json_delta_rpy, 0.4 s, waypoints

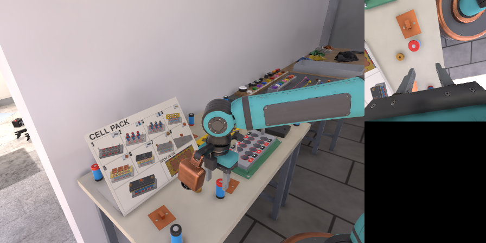R 485 154 124, 0 0 -100, -98 18 0, 52. Base. Camera 284 624 605, 50 -73 -46, -84 -54 -5

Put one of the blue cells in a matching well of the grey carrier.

{"arm": {"position": {"x": 10.0, "y": -58.6, "z": -19.0}, "rotation": {"roll": -0.2, "pitch": 0.0, "yaw": 0.0}}}
